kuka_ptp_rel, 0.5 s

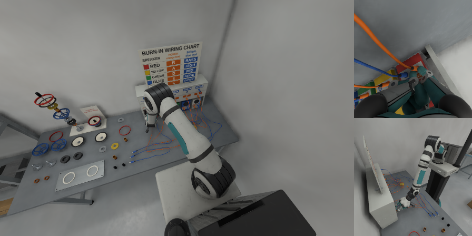R joints -20 60 100 36 -26 -19, 709 171 47, 70 -2 -71, 71 1 70, 35, tips 0 39 63, -17 12 75, 11 15 147, -11 15 147, 12 1 76. Torso joints 780. Base. Camera 14 164 918, 57 -20 -80, -33 -94 0

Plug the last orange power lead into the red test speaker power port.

PTP_REL {A1 -0.84, A2 -0.76, A3 3.39, A4 -1.85, A5 -1.78, A6 4.26}
GRIP(31.9)
